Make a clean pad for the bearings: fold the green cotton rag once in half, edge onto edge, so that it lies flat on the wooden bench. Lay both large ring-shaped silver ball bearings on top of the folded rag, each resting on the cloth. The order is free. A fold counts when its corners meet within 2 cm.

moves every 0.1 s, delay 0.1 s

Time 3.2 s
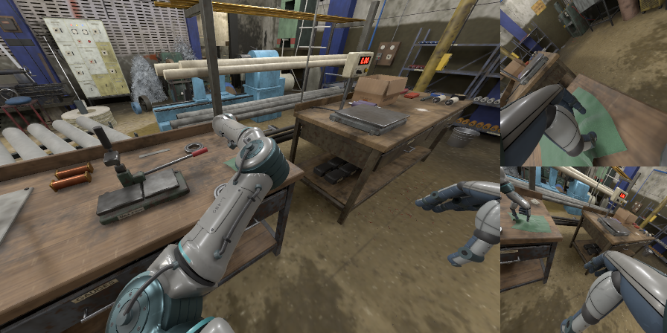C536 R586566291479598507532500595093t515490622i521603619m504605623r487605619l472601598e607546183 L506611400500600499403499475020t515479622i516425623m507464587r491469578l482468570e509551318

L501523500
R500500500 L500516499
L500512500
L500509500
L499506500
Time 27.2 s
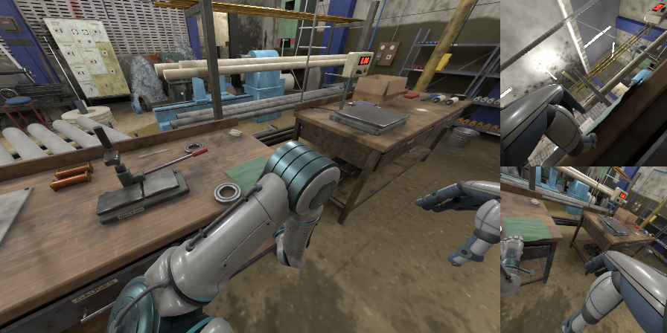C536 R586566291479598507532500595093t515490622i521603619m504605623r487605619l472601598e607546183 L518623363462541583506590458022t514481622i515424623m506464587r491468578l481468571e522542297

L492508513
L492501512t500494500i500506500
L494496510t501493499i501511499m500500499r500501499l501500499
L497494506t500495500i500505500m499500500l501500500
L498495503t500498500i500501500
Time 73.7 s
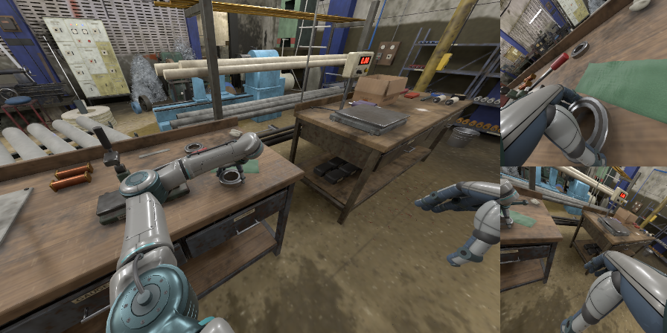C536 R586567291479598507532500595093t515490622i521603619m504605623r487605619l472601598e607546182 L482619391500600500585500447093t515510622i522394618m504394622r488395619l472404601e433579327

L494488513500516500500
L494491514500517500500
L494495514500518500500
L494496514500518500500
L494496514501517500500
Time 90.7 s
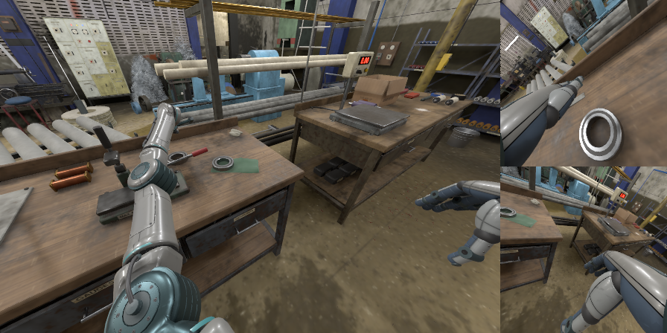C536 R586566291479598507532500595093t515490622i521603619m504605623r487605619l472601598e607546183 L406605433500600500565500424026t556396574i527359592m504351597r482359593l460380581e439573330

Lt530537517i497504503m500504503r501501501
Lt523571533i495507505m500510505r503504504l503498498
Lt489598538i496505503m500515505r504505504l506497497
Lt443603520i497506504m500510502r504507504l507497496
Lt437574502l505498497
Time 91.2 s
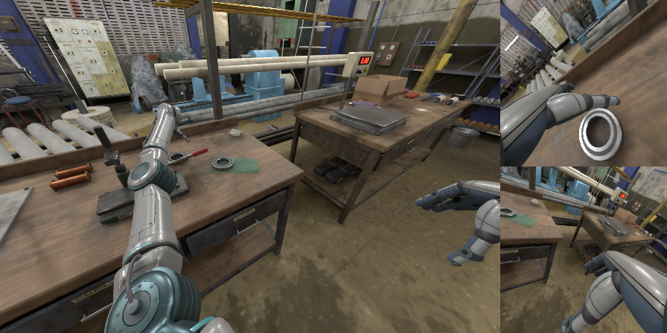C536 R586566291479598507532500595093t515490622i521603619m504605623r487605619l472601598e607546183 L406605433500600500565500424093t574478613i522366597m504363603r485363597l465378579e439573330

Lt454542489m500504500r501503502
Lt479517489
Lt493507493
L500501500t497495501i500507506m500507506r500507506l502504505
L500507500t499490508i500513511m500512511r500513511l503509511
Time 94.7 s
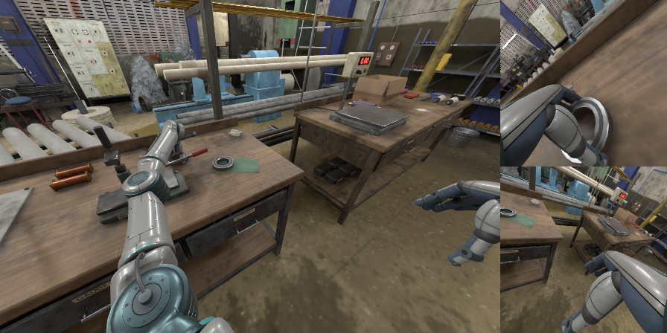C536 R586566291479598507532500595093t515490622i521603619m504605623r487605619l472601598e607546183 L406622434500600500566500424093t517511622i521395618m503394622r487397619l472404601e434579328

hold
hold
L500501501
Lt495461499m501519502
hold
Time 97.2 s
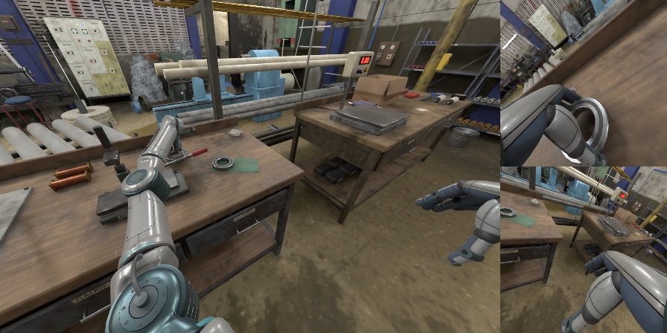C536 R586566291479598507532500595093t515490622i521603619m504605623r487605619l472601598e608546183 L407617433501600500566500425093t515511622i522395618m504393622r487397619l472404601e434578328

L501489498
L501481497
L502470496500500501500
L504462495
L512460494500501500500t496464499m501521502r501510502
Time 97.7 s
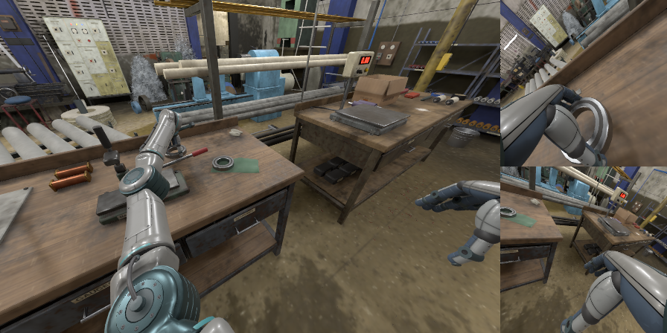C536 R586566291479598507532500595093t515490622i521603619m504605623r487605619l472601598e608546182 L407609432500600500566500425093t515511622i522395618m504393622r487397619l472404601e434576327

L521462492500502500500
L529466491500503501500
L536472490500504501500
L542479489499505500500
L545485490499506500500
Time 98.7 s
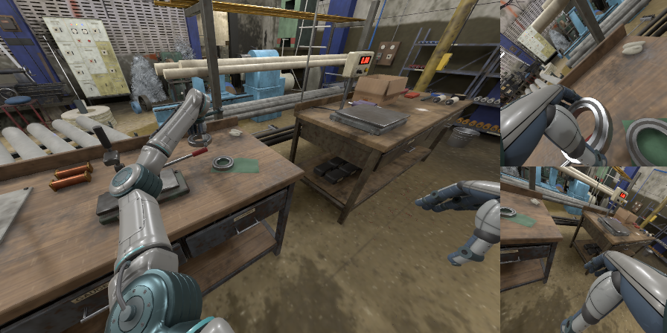C536 R586566291479598507532500595093t515490622i521603619m504605623r487605619l472601598e608546183 L447590424500600500550500413093t515511622i522395618m504394622r487397619l472404601e431574325

L550501493500509499500
L547505494500508500500e510503506
L544509494500508500500
L542514495499509500500
L541515496500509500500
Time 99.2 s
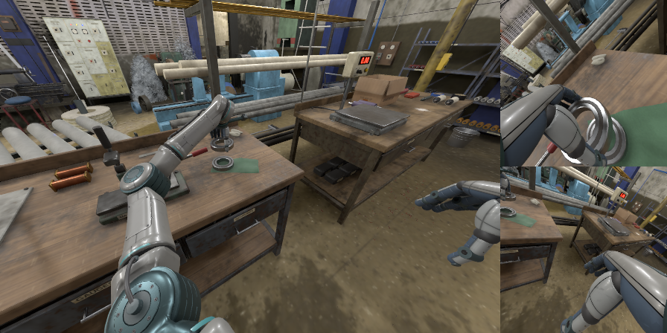C536 R586566291479598507532500595093t515490622i521603619m504605623r487605619l472601598e607546183 L473595421500600500535500406093t515511622i522395618m504394622r487397619l472404601e435575328

L540516496500508500500
L539517497500508500500m500521502r502511502
L538518497500508500500
L534519497500507499500
L523521497500505499500
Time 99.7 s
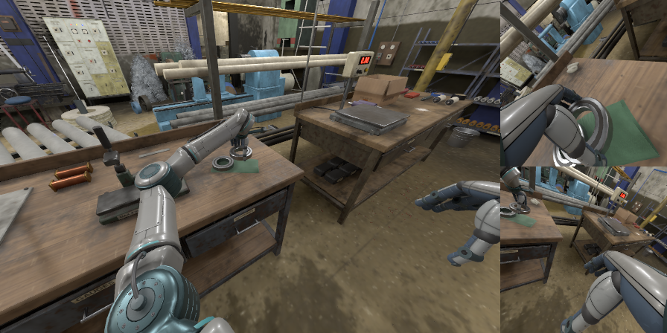C536 R586566291479598507532500595093t515490622i521603619m504605623r487605619l472601598e607546183 L495607420500600500520500402093t515511622i522395618m504394622r487398619l472404601e442576331

L511523498
L502519499500501500500
L499514500
L499509499
L500506498
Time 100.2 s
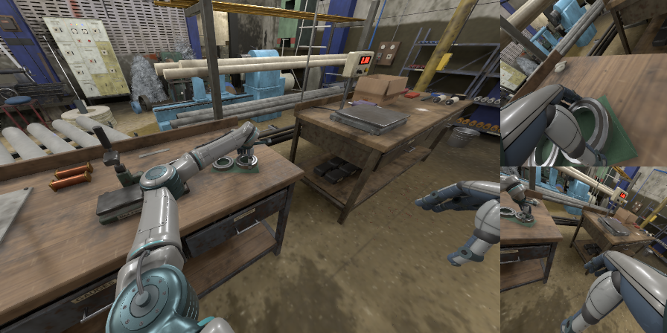C536 R586566291479598507532500595093t515490622i521603619m504605623r487605619l472601598e608546182 L499619420500600499516499401093t515511622i522395618m504394622r487398619l472404601e443579332

L500503499
L500502499
hold
Lt497465500m501522503r501512503
hold
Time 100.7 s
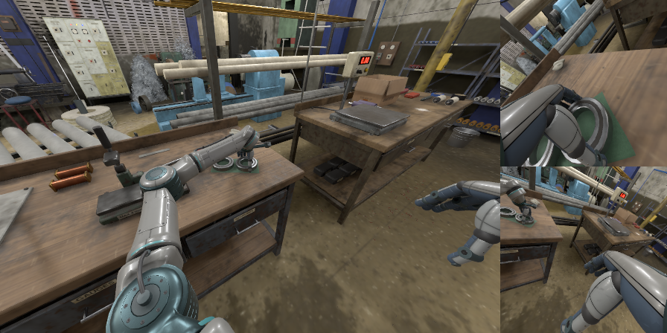C536 R586566291479598507532500595093t515490622i521603619m504605623r487605619l472601598e607546183 L499621420500600499516499401093t515511622i522395618m504394622r487398619l472404601e442579332

hold
hold
L500499499r502510502
L500500499
L500500499
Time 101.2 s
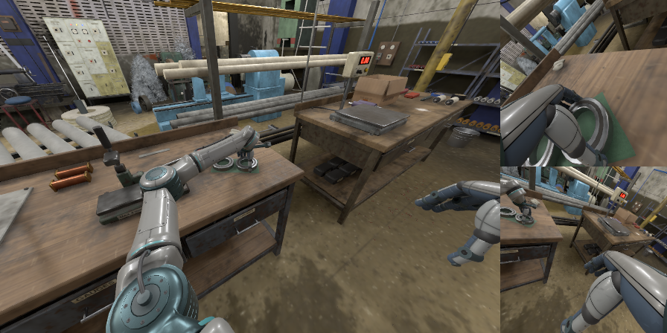C536 R586566291479598507532500595093t515490622i521603619m504605623r487605619l472601598e607546183 L499621420500600500516500401093t516512622i522396619m504394623r487398620l472404601e442579332

hold
hold
L500501499t497482502i499513504m500511502r501505501
L500500499500500500500t500499500i499500500m499500500r499500500
Lt500502499i500498499m500498499r500498500l500498499
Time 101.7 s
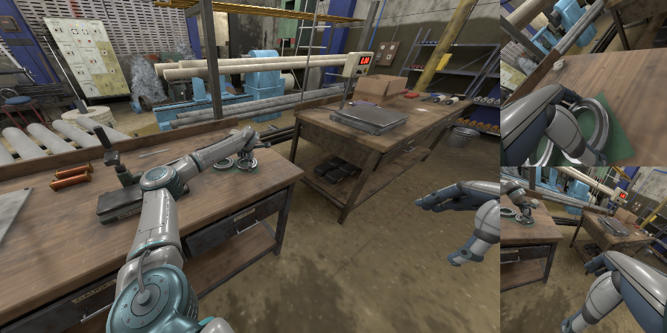C536 R586566291479598507532500595093t515490622i521603619m504605623r487605619l472601598e607546183 L499621420500600500516500401093t516512622i522395618m504394623r487397619l472404601e442580332

Lt500504497i500496497m500496497l500495498
Lt500507496i500490494m501491494r501491496l500490494
L500500500t501508495i500490494r501490495l500490494
L500495500t499505497i500494496m500495497r501492495l500492495
L500489500i500498498r500494496l500494496
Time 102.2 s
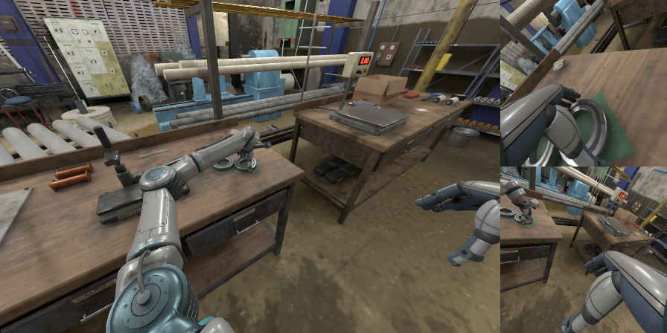C536 R586566291479598507532500595093t515490622i521603619m504605623r487605619l472601598e607546183 L499621420500600500516500401093t516521617i521384613m504384617r488387615l471394595e442580332

L500480500t499500500r500497498
L501474499i500502500l500497498
L505471496
L508470492
L513468486e506494502
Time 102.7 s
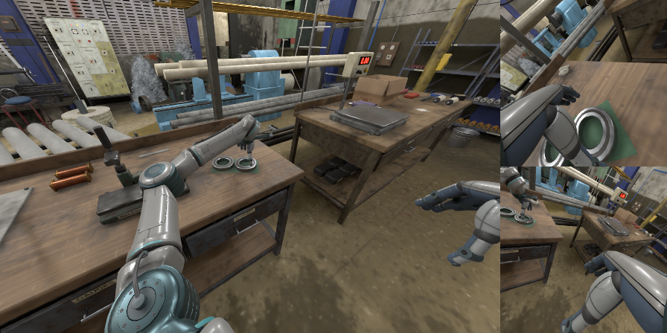C536 R586566291479598507532500595093t515490622i521603619m504605623r487605619l472601598e608546183 L501609419500600500516500401093t515521617i521385613m504384617r488383613l471389591e443577332

L519465481
L522463479
L521464478
L519468480
L516472484
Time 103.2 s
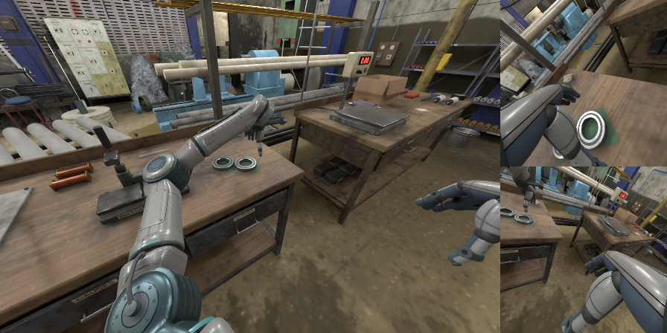C536 R586566291479598507532500595093t515490622i521603619m504605623r487605619l472601598e607546183 L511589409500600500516500401093t515521617i521386613m504384617r488383613l471389591e448571333

L512480489
L507488493
L503495497
hold
hold
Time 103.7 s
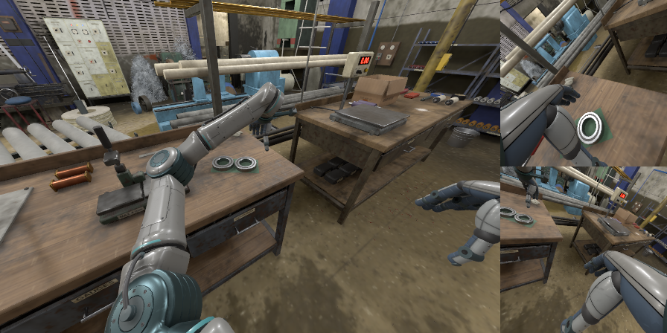C536 R586566291479598507532500595093t515490622i521603619m504605623r487605619l472601598e607546183 L515582404500600500516500401093t515521617i521386613m504384617r488383613l471389591e451566334

L500500500
hold
hold
L499501501
hold
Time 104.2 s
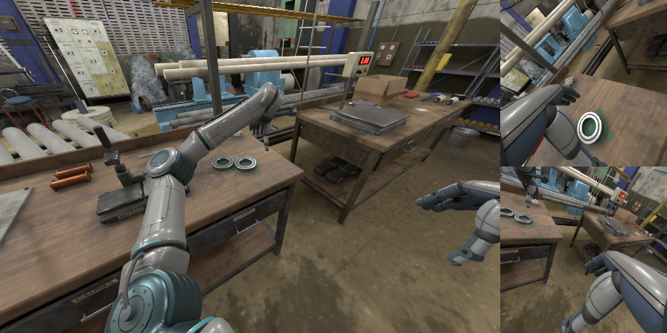C536 R586566291479598507532500595093t515490622i521603619m504605623r487605619l472601598e607546183 L515582404500600500516500401093t515521617i521386613m504384617r488383613l471389591e451566334

hold
hold
hold
hold
hold
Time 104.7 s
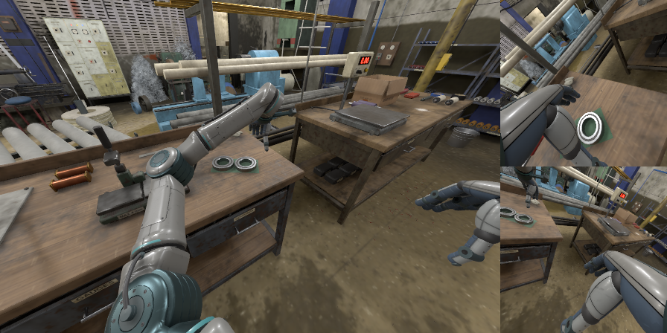C536 R586566291479598507532500595093t515490622i521603619m504605623r487605619l472601598e607546183 L515582404500600500516500401093t515521617i521386613m504384617r488383613l471389591e451566334

hold
hold
hold
hold
hold
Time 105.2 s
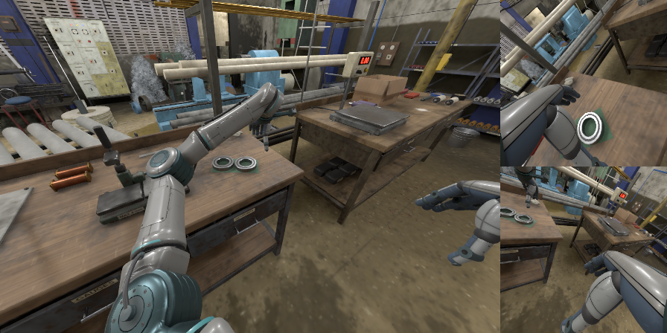C536 R586566291479598507532500595093t515490622i521603619m504605623r487605619l472601598e607546183 L515582404500600500516500401093t515521617i521386613m504384617r488383613l471389591e451566334

hold
hold
hold
hold
hold
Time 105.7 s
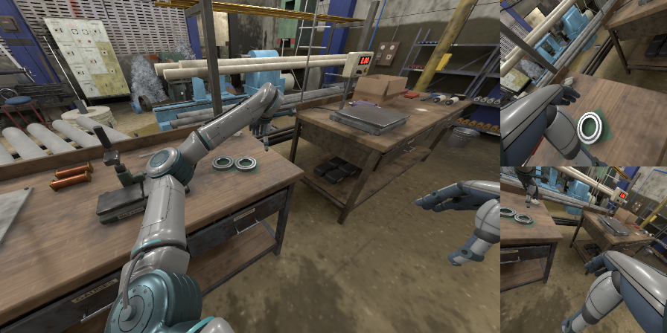C536 R586566291479598507532500595093t515490622i521603619m504605623r487605619l472601598e607546183 L515582404500600500516500401093t515521617i521386613m504384617r488383613l471389591e451566334

done
